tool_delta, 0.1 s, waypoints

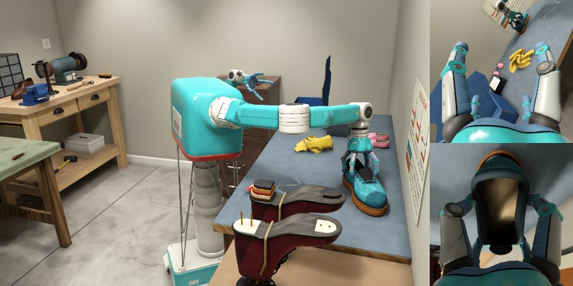R 482 596 1172, 1 98 -21, 71 -15 -68, 97, tips 0 -57 124, 54 0 123, 0 53 123, -54 0 123. L 217 424 1860, 58 16 -80, -81 11 -57, 126, tips 0 73 123, 73 0 123, 0 -73 123, -73 0 123. Base. Camera 668, -2 36 93, 100 6 0

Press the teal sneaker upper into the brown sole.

R500500520501500500485t500530497i451494487m500451486r549500486 L500500503500500500500 B499500500
